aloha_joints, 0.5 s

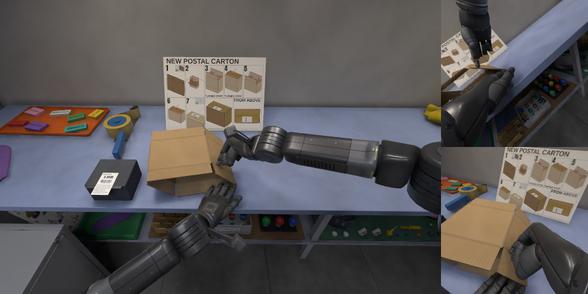R joints 87 31 -100 87 59 -33 81, 590 -16 872, -3 53 -85, 100 6 0, 0, tips 21 44 80, 18 46 123, 6 43 74, -10 40 66, -22 39 60. L joints 28 18 -55 107 -1 -62 46, 461 -26 763, 23 -19 -96, -91 31 -28, 30, tips 55 -104 74, 26 -143 98, 4 -154 101, -18 -145 97, -40 -123 85. Torso joints 262. Base. Head -2 37. Camera 111 -3 1360, 75 -2 -66, -3 -100 0
[0.490, 0.312, -0.959, 1.871, -0.010, -1.076, 0.807, 0.31, 0.055, -0.104, 0.074, 0.026, -0.143, 0.098, 0.004, -0.154, 0.101, -0.018, -0.145, 0.097, -0.040, -0.123, 0.085, 1.521, 0.541, -1.746, 1.525, 1.031, -0.581, 1.414, 0.00, 0.021, 0.044, 0.080, 0.018, 0.046, 0.123, 0.006, 0.043, 0.074, -0.010, 0.040, 0.066, -0.022, 0.039, 0.060, 0.262, 0.000, 0.000, 0.000, -0.031, 0.653]

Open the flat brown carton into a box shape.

[0.498, 0.309, -0.963, 1.859, 0.027, -1.087, 0.796, 0.29, 0.056, -0.103, 0.074, 0.027, -0.146, 0.093, 0.003, -0.149, 0.106, -0.012, -0.136, 0.107, -0.040, -0.123, 0.085, 1.521, 0.538, -1.744, 1.521, 1.031, -0.580, 1.415, 0.00, 0.021, 0.044, 0.080, 0.017, 0.048, 0.124, 0.006, 0.043, 0.074, -0.010, 0.040, 0.066, -0.022, 0.039, 0.060, 0.262, 0.000, 0.000, 0.000, -0.031, 0.653]
